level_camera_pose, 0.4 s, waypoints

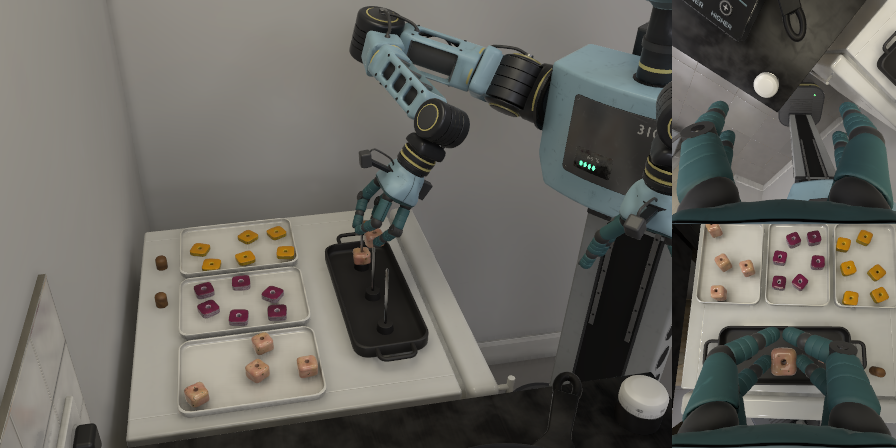R 45 681 993, -53 84 -12, -21 0 98, 2, tips 19 -12 127, 19 6 126, -19 20 131, -19 -21 130. L 380 553 700, 0 100 0, -71 0 70, 112, tips 19 66 131, 19 -66 131, -19 -66 131, -19 66 131. Base. Camera 837, -1 56 83, 100 1 0
R511670498447584488479500598002t500500500i500500500m500500500r500500500 L595638425500600500429500570112t500500500i500500500m500500500r500500500 B500500500

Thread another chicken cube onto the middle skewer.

R511671498447584488479500598002t500500501m500485495r500514495
